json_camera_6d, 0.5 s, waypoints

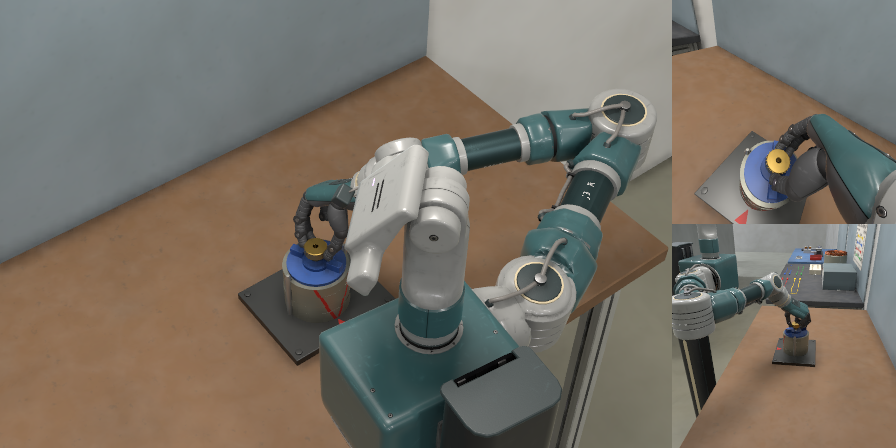R -31 31 1727, -21 81 54, -71 -51 48, 28, tips 14 21 124, 24 65 126, 6 63 125, -10 42 56, -22 41 51. Base. Camera 1420, -1 -68 -73
{"arm": {"position": [-0.031, 0.031, 1.727], "rotation": [-0.667, 0.282, -0.690, -0.714, -0.508, 0.482], "gripper": 0.028, "thumb": [0.014, 0.021, 0.124], "index": [0.024, 0.065, 0.126], "middle": [0.006, 0.063, 0.125], "ring": [-0.010, 0.042, 0.056], "little": [-0.022, 0.041, 0.051]}, "base": [0.000, 0.000, 0.000]}

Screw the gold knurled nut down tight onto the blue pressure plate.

{"arm": {"position": [-0.028, 0.032, 1.726], "rotation": [-0.935, -0.093, -0.342, -0.175, -0.719, 0.673], "gripper": 0.013, "thumb": [0.016, 0.038, 0.120], "index": [0.022, 0.053, 0.122], "middle": [0.006, 0.059, 0.123], "ring": [-0.010, 0.042, 0.056], "little": [-0.021, 0.040, 0.051]}, "base": [0.000, 0.000, 0.000]}
